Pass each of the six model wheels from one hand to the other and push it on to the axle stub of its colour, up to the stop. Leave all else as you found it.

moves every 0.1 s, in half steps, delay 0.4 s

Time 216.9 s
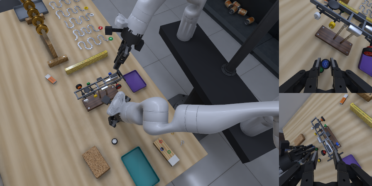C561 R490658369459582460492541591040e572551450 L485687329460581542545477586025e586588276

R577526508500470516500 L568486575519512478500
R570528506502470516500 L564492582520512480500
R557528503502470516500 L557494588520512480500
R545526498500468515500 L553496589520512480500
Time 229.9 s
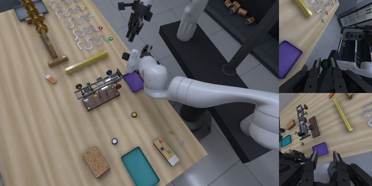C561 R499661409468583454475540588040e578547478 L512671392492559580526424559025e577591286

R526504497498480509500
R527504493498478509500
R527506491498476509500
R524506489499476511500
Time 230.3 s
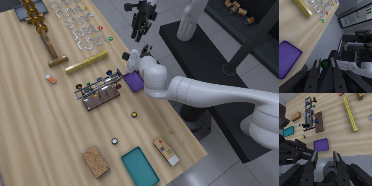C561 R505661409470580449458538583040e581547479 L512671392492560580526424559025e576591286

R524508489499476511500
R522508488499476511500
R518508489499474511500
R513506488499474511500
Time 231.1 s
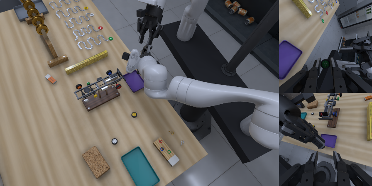C561 R515664405478575438426529561040e581547479 L512671392492560580526424559025e576591286

R500500500
R500500500500500500500
hold
hold
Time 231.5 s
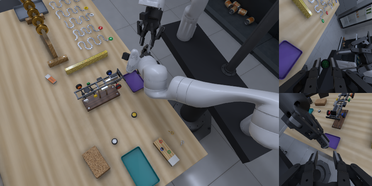C561 R517665403483574435417525550040e577547478 L512671392492560580526424559025e576591286

R496514485
R492534469
R494538469
R496526478
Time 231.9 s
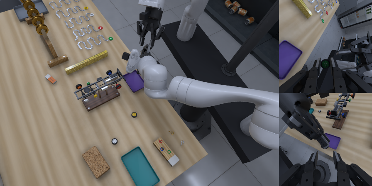C561 R517665403483574435417525549040e577547478 L512671392492560580526424559025e576591286

R499514488
hold
hold
R500500500498500501460
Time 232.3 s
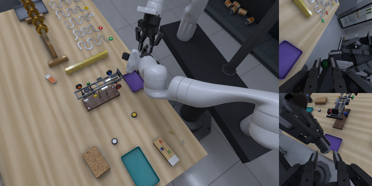C561 R515671398484574435417525549040e568548475 L512671392492560580526424559025e576591286

hold
R498500501
hold
hold
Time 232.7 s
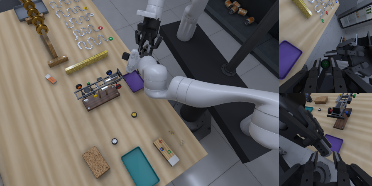C561 R515672396483574435417525549040e565548474 L512671392492560580526424559025e576591286

hold
hold
hold
hold
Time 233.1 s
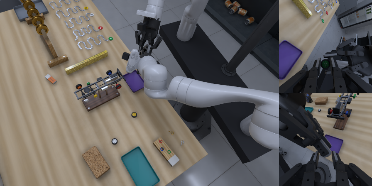C561 R515672396483573434417525549028e565548474 L512671392492560580526424559025e576591286

hold
R499500498
hold
hold
L501500502500500500510
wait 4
L499500498
hold
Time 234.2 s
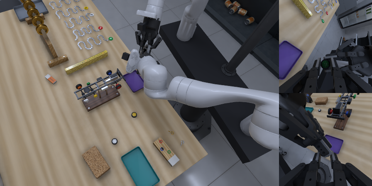C561 R515672396484573434417525549025e565548474 L512671392492560580527424559025e576591286

L497492488
L492480477500500500505
R501500502501508498500 L484476457491494505500
R497502505502516493500 L481482437478486510500
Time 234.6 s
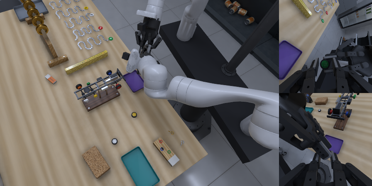C561 R515672396483573434417525549025e565548474 L512671392492559580527424559035e576591286

R491502506501524489500 L476490417473482514500
R479502508501530487500 L472502404473482514500
R474502505501530487500 L476512405476484511500
R471502501501526489500 L480512416480488510500
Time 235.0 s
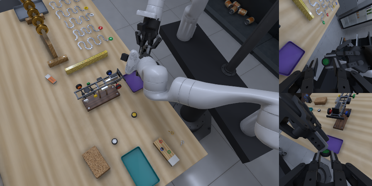C561 R515672396482574435418526551025e565548474 L511668387490562578526426562040e580587285

R471502500501524489500 L482516424483490507500
R468500498502522491500 L481514429485490506500
R468502498502520491500e495502481 L487516437485492506500
R467500494500518492500e496502476 L488516441485494506500
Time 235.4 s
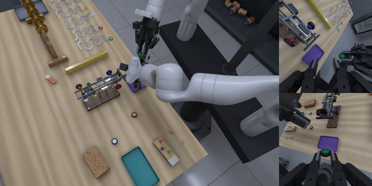C561 R511673397476576440433532567025e567548474 L505668367474574562523442578040e591575288

R467500494500518492500e494504477 L485516438487492506500
R465500493502520493500e495504474 L486518440489492505500
R465500493502520493500e496504470 L486518442489492507500
R464500491500520492500e496506464 L487518443488492508500
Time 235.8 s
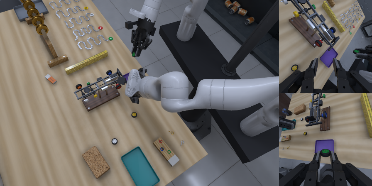C561 R504673397472579445450537578025e565549470 L501671350465579550520455587040e596572288

R462500490500518492500e495508460 L488520441487492506500
R461502486502518491500e496508455 L488520441487492506500
R461500486502520491500e497510451 L487522435485490506500
R458502482502522491500e499514442 L484526434484490509500
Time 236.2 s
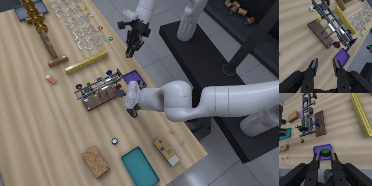C561 R496673395469581450465539585025e564550463 L498675336459582541517463591040e597571287

R453498479502524491500e501518434 L483532430482488509500
R452500476501526489500e502524423 L483538430480486510500
R450500474501526489500e500528423 L481536439478486510500
R451502472501526489500e493532427 L483540445476486511500
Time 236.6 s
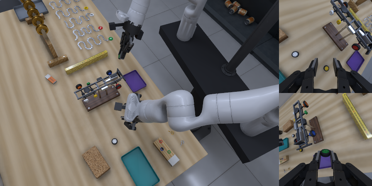C561 R488673393469583454478540589025e563551455 L495680324454583531513472595040e598571288

R453502471501526489500e490534432 L488532462480488510500
R454500469501526489500e486538433 L491524482484490509500
R456500466501526487500e484542434 L493514496488492508500
R455502464501528487500 L498506501
